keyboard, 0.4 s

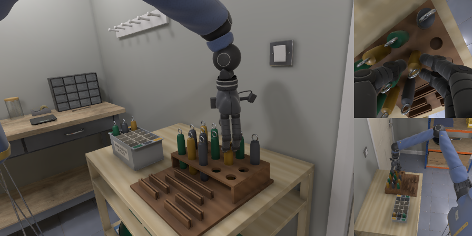R 135 289 648, 0 100 8, -1 8 -100, 23, tips 0 -23 176, 15 21 178, -15 22 178. Base. Camera 432, -3 28 96, 100 10 0

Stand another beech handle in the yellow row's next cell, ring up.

> a1 f3 x20 thumb 0 2 0 index 0 -6 0 middle 0 -5 0
